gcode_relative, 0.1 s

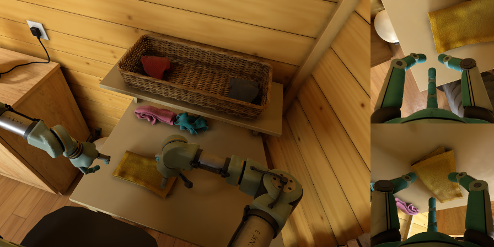R 461 -58 107, 15 15 -98, -50 86 5, 71, tips 0 -44 147, 38 22 147, -38 22 147. L 417 198 107, 29 -17 -94, 22 -95 24, 29, tips 0 22 146, 19 -11 147, -19 -11 147. Base. Camera 118 -174 874, 60 13 -79, 29 -95 7

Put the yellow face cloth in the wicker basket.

T1 G91 G1 X2.4 Y6.3 Z-1.3 A-0.6 B0.0 C3.5 S71.8
T2 G91 G1 X0.0 Y0.0 Z0.0 A0.0 B0.0 C0.0 S28.8
